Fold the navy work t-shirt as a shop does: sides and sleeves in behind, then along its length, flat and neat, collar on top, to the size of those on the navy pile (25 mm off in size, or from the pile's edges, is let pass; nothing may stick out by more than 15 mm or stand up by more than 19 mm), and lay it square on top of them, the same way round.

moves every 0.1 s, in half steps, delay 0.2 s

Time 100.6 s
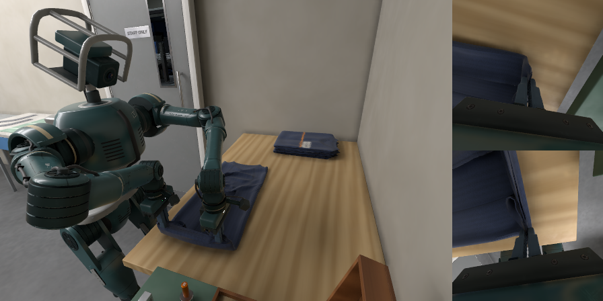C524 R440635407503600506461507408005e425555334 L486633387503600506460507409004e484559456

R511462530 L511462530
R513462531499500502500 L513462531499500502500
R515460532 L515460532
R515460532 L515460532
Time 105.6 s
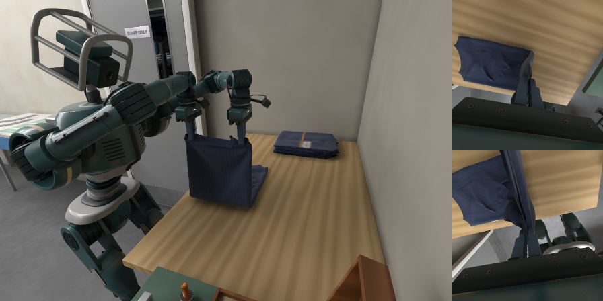C524 R463581462500600500460500408005e442529389 L509580442500600500460500408004e488535513

R495500489 L495500489 B500506500
R494500488 L495500487 B500507500
R494500488 L495500487 B500507500
R493500485 L494498484 B500508500
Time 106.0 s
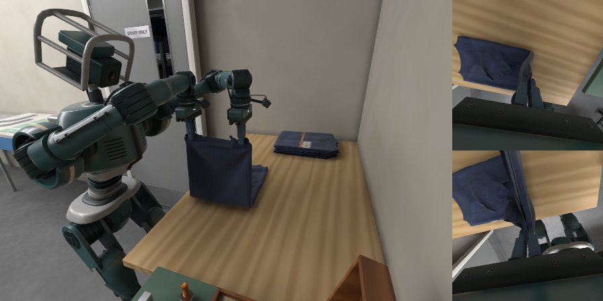C524 R463581461500600500460501408005e443529389 L509580442500600500460500408004e489535514

R492500483 L492498483 B500509500
R492500483 L492500483 B500510500
R491500482 L492500483 B500510501
R490500479 L492500480 B500511501
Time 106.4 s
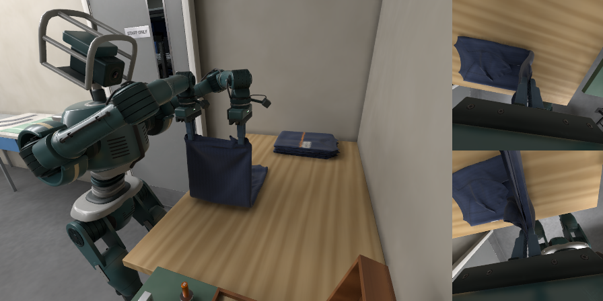C524 R463581461500600501460501408005e444529389 L508580441500600500460500408004e491535514

R491498477 L491500477 B500512500
R491500477 L491500477 B500512500
R490500476 L490500476 B500512500
R488500475 L488500475 B500513500
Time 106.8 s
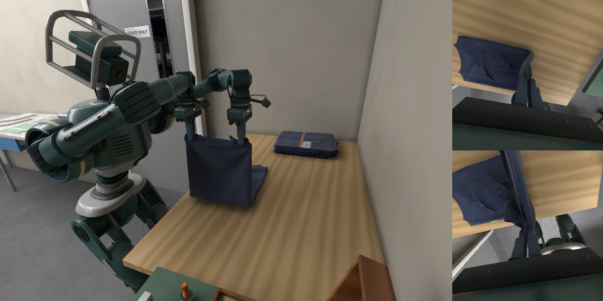C524 R463581461500600501460501408005e445528388 L509580442500600500460500408004e493534515

R488500475 L488500475 B500514500
R488500475 L488500475 B500515500
R489500473 L489500473 B500515500
R489500470 L489500470 B500516500
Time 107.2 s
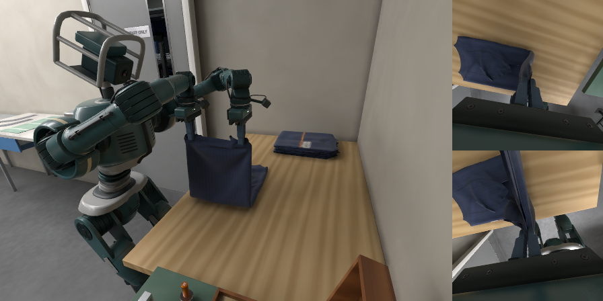C524 R463581461500600501460501408005e446528388 L508580442500600500460500408004e496534515

R486500471 L489500470 B500516501
R486500471 L487500469e496490471 B500516501
R487500469 L487500469 B500516500
R487500467 L485498468 B500517500
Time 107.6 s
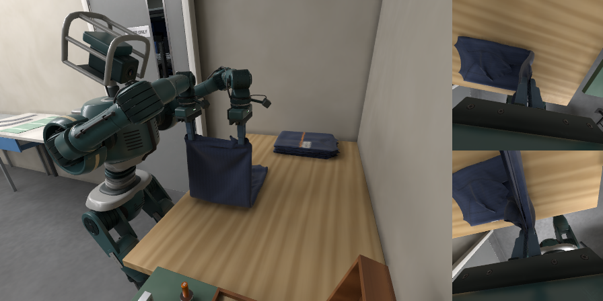C524 R463581462500600501460501408005e447528388 L509580442500600500460500408004e498533516

R485500468 L485498468 B500517500
R487500469 L487500469 B500518500
R485500468 L488500468 B500518500
R487500467 L487500467 B500518500
